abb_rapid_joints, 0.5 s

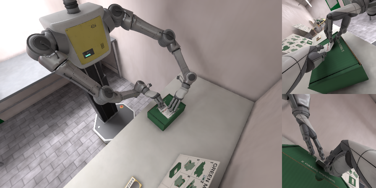R joints 41 -9 -105 53 -33 -94 124, 550 167 908, 74 -8 -67, 66 -8 74, 0, tips 17 42 134, 25 55 135, 6 54 134, -12 53 130. L joints 48 48 -89 52 -27 51 64, 613 278 872, 1 -12 -99, -6 99 -12, 39, tips 30 -105 101, 29 -155 105, 5 -166 110, -19 -156 106. Torso joints 920. Base. Camera 826 -333 1723, -44 46 -77, 75 65 -5
T_ROB_R: MoveAbsJ [41.1,-9.0,-104.5,52.9,-33.5,-93.8,124.4], vmax, fine, tool0;
T_ROB_R: g_MoveTo 0.0;
T_ROB_R: Set_thumb [17.1,41.7,133.9];
T_ROB_R: Set_index [24.7,55.2,135.5];
T_ROB_R: Set_middle [6.1,53.7,134.3];
T_ROB_R: Set_ring [-11.5,53.5,130.4];
T_ROB_L: MoveAbsJ [48.4,48.5,-88.8,51.6,-26.9,50.9,64.4], vmax, fine, tool0;
T_ROB_L: g_MoveTo 39.2;
T_ROB_L: Set_thumb [30.4,-104.6,101.0];
T_ROB_L: Set_index [28.7,-154.5,104.9];
T_ROB_L: Set_middle [4.7,-165.6,109.8];
T_ROB_L: Set_ring [-18.8,-156.4,105.5];
Set_torso [919.9];
Set_base [0.0,0.0,0.0];

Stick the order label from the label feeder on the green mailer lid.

T_ROB_R: MoveAbsJ [41.2,-9.0,-104.5,52.8,-33.4,-93.5,124.5], vmax, fine, tool0;
T_ROB_R: Set_thumb [13.1,51.8,130.9];
T_ROB_R: Set_index [23.8,50.6,134.4];
T_ROB_R: Set_middle [6.6,50.3,132.3];
T_ROB_R: Set_ring [-11.5,53.1,130.3];
T_ROB_L: MoveAbsJ [46.5,44.2,-88.7,44.6,-25.4,52.7,61.0], vmax, fine, tool0;
T_ROB_L: g_MoveTo 39.1;
T_ROB_L: Set_thumb [30.4,-104.6,101.1];
T_ROB_L: Set_middle [4.7,-165.3,109.9];
